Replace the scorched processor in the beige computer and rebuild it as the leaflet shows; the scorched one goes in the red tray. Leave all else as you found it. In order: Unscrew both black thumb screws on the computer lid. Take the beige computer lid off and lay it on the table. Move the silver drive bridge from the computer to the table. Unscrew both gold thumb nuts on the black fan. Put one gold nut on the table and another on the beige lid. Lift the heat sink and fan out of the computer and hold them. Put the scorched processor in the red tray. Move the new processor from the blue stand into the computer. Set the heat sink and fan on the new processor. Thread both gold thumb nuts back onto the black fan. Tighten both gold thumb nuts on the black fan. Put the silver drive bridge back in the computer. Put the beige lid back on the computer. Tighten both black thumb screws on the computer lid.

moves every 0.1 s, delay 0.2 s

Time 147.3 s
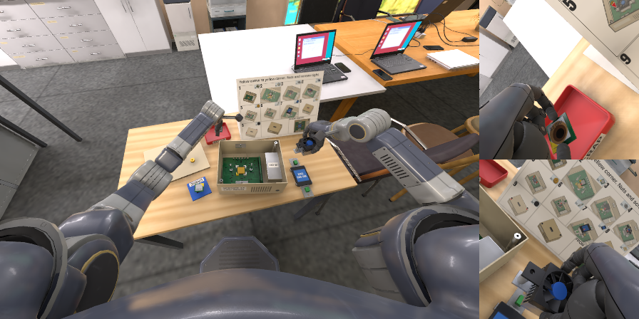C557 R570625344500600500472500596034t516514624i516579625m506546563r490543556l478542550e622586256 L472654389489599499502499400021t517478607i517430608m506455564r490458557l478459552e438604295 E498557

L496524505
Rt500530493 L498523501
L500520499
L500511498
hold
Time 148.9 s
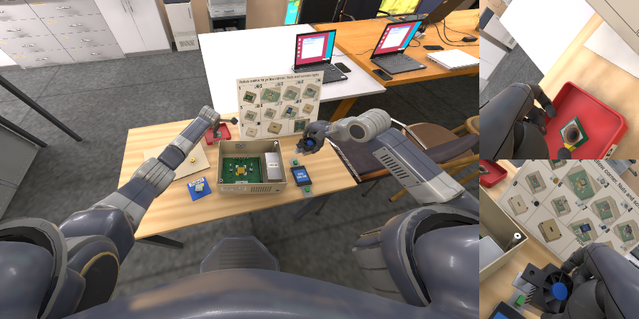C557 R570625344500600500472500596034t515514625i516579625m506546563r490543556l478542550e621586256 L469658392489599500496500400030t516484607i516423608m506456566r490458559l478460554e435605294 E498557

L492496482500519500500r500500502l501500502
L491496482500519500500r500500502
L491496481500519500500m500500501r500500502
L491495481500519501500r500500502l500500502
L491495481500519501500r500500502
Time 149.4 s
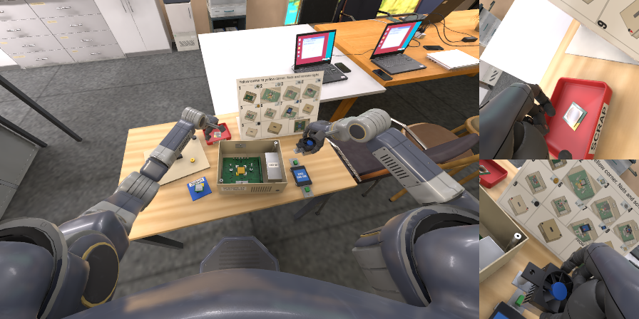C557 R570625344500600500472500596034t516514625i516579625m506546563r490543556l478542550e622586256 L464654383489599506462501408031t516485608i516422608m506456573r490459563l479460557e425611285 E498557

L491495482500519500500
L491496482500519500500r500501501
L491496482501519501500r500501501e487499492
L491496481501519501500
L491495481500519500500
